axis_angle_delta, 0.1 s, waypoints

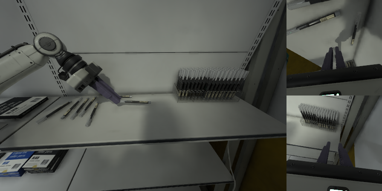R 405 -404 1313, 70 23 -67, 31 -95 0, 30. L 463 207 1145, 22 -59 -78, 97 21 11, 9. Base. Head 13 31. Camera 157 21 1367, 84 19 -51, 23 -97 0

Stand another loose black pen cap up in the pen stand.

right position: 0.0 -0.1 0.0; rotation: 0.55 -0.31 0.78 0.5
left position: 0.9 -3.9 4.0; rotation: 0.36 -0.66 -0.66 28.7; gripper: 0.0
base: 0.0 0.0 0.0
head: -0.2 -0.1
